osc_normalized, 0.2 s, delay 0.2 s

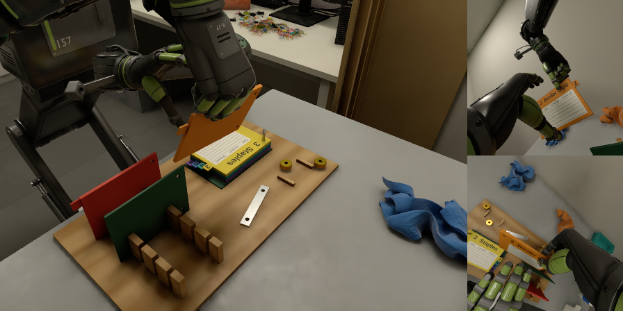R 570 -75 1049, -42 -1 -91, 91 0 -42, 0, tips 16 39 124, 16 54 125, 7 45 62, -10 43 56, -22 42 51. L 506 -47 1027, 92 5 -40, -39 -10 -91, 96, tips 15 19 119, 21 -113 121, 4 -113 122, -13 -114 118, -28 -111 97. Base. Camera 870 -370 1314, -51 58 -64, 75 66 -1

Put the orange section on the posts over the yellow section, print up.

[0.001, 0.004, 0.000, 0.000, 0.000, 0.000, 0.99, 0.000, 0.000, 0.000, 0.000, 0.000, 0.000, 0.000, 0.000, 0.000, 0.000, 0.000, 0.000, 0.000, 0.000, 0.000, 0.100, 0.025, -0.061, -0.035, -0.020, -0.057, -1.00, 0.000, 0.000, 0.000, 0.000, 0.000, 0.000, 0.000, 0.000, 0.000, 0.000, 0.000, 0.000, 0.000, 0.000, 0.000, 0.000, 0.000, 0.000]
